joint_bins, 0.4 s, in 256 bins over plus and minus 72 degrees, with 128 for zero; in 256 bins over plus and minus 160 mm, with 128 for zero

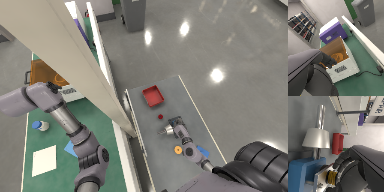R joints -48 8 95 -109 -24 67, 200 -337 103, 30 -72 -62, 92 38 0, 44, tips 15 17 124, 23 77 125, 5 76 125, -11 40 66, -27 38 59. L joints 37 -10 99 -10 -99 -2, 607 214 428, 0 0 -100, -100 0 0, 96, tips 15 12 123, 26 -105 124, 5 -106 125, -16 -106 122, -40 -102 103. Torso joints 675. Base. Head -30 66. Camera 211 -30 945, 35 -20 -91, -50 -87 0

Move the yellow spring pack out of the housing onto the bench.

128 128 128 128 128 128 64 128 138 128 127 118 128 128 120 128 128 128 128 128 128 128 128 128 128 128 128 128 255 128 128 128 128 128 128 128 128 128 128 128 128 128 128 128 128 128 128 128 128 128
